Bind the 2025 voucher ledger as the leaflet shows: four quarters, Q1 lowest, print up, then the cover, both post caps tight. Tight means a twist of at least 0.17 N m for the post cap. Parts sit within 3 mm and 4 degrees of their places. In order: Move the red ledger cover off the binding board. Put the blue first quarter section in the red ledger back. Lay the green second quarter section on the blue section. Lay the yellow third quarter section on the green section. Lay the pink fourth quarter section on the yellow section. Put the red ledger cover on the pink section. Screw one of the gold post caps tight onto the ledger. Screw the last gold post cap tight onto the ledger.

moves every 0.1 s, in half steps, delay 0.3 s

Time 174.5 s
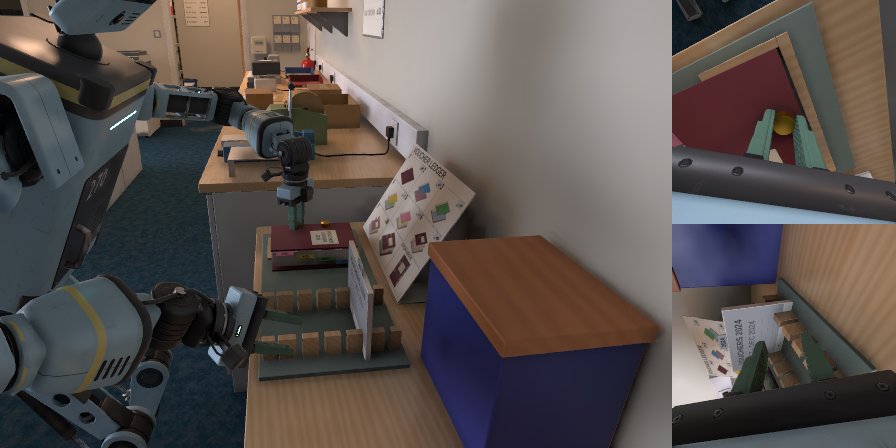C525 R484623402575549544469585458040e403566319 L473636537500600502551499586034e418560586

L500500500500396500500
L500500500500396500500
L502500500500396498500
L500502500500394498500e500504500
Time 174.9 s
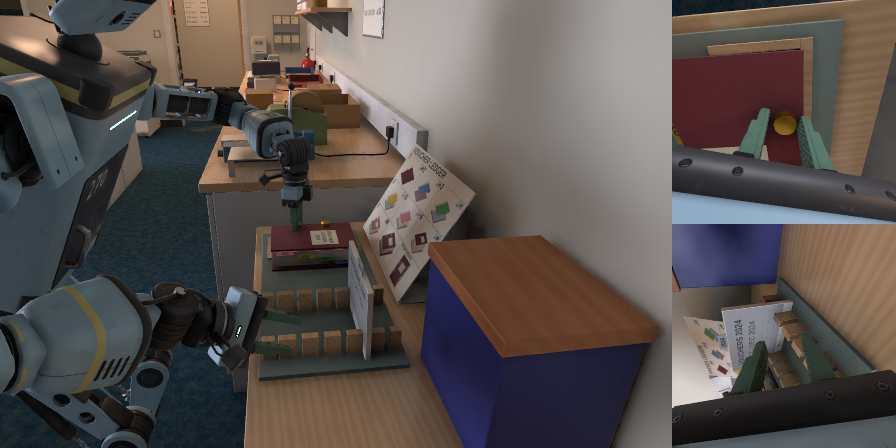C525 R484623402575549544469585458040e403566319 L473636537500600502497498600034e417562586

L500500502500394500500
L500500500500396500500
L500500500500394498500
L500500500500394498500
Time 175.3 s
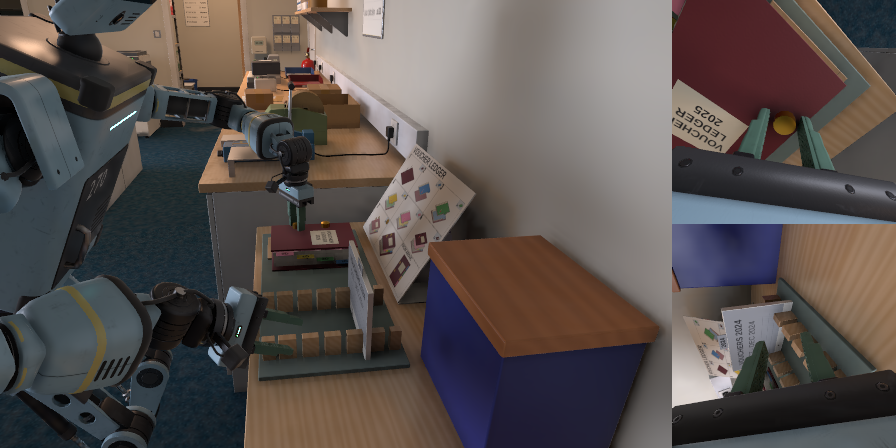C525 R484623402575549544469585458040e403566319 L473636537500600502427499568034e417563586

L500500500500394498500
L500500500500396498500
L500502500500396500500e500506498
L500500500500394500500
